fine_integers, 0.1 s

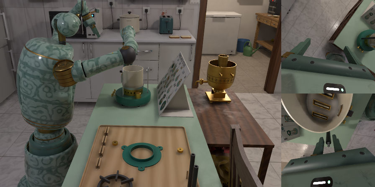R 527 1 197, 0 1 -100, -100 3 0, 28. L 415 342 346, 42 0 -91, -1 -100 0, 110. Base. Camera -6 -1475 705, 35 84 -41, 92 -38 1
52719,83,19748,-21888,22452,132,2838,41480,34194,34617,30669,-154,6798,11000,0,0,0

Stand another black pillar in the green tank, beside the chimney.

52734,13,22888,-21899,22436,147,2838,41480,34185,34613,30669,-156,6796,11000,11,14,-1
